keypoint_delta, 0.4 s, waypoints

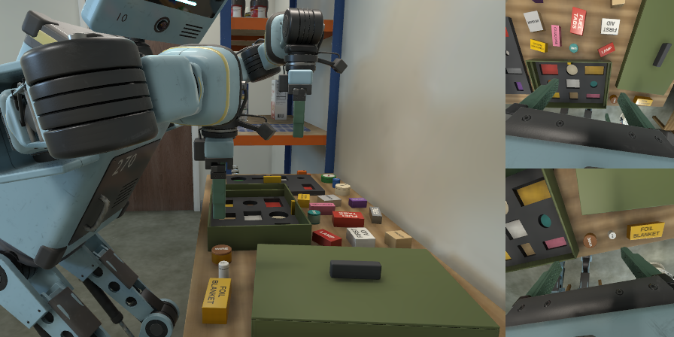R -60 211 632, -1 100 5, 7 5 -100, 110. L 100 94 776, 0 100 0, -12 0 -99, 110. Base. Camera 341, 0 23 97, 100 -1 0

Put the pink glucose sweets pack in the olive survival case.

R499501505500505491504495491 L500500500 B500500500
